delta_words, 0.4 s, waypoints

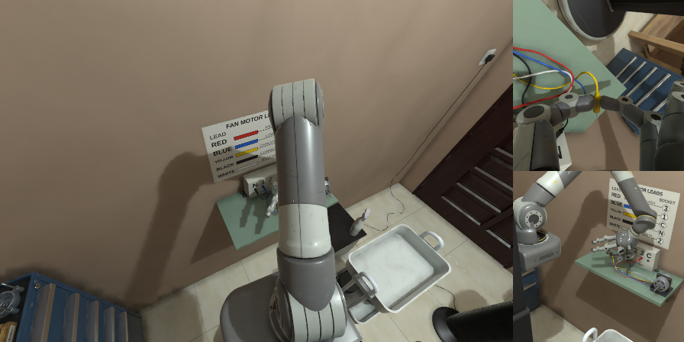R 96 757 492, -39 84 -37, -25 -49 -84, 5, tips 0 -17 157, 30 117 164, 0 11 160, -30 116 163. Base. Camera 857, 0 73 68, 100 0 0

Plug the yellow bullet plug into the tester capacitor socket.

R right 41 down 1 away 53 tipnear 13 cw 20 tipleft 5 close 5t500502499i500503498m500496498r500500500 B500500500
